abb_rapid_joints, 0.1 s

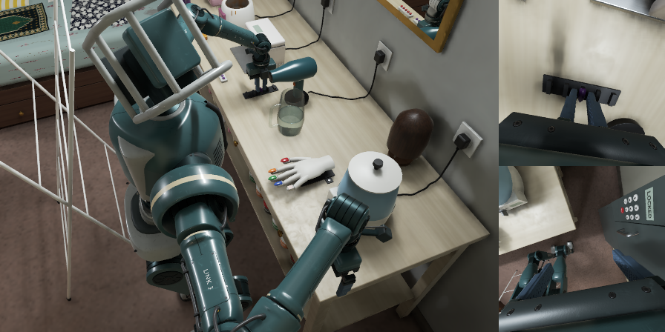R joints 20 99 -5 128 -74 97 -143, 302 -373 301, 0 0 -100, 0 -100 0, 110. L joints 85 69 -121 69 -77 56 91, 429 546 28, 0 0 -100, 100 8 0, 19. Torso joints 423. Base. Camera 38 -692 1117, 16 61 -78, 96 -27 -1
T_ROB_R: MoveAbsJ [20.2,99.0,-5.1,127.7,-73.8,96.7,-143.3], vmax, fine, tool0;
T_ROB_R: g_MoveTo 110.0;
T_ROB_L: MoveAbsJ [85.3,68.9,-121.0,68.9,-77.3,56.3,91.4], vmax, fine, tool0;
T_ROB_L: g_MoveTo 19.2;
Set_torso [423.0];
Set_base [0.0,0.0,0.0];

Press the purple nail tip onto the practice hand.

T_ROB_L: g_MoveTo 0.2;
Set_base [-0.1,0.1,0.0];
